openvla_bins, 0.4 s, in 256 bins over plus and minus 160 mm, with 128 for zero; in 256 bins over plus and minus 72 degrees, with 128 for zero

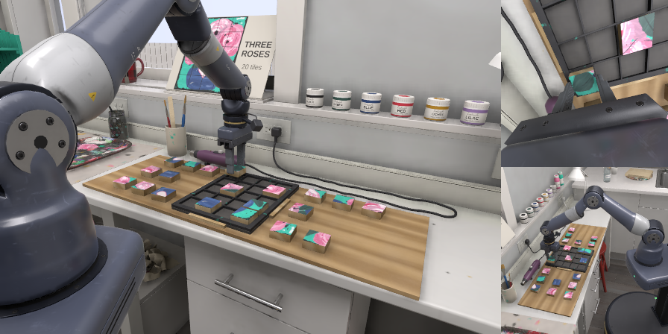R -43 -1 937, -1 93 36, -50 30 -81, 44. Base. Camera 381, 1 -94 -35

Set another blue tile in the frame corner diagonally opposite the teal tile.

128 130 129 128 128 128 79 128 128 128
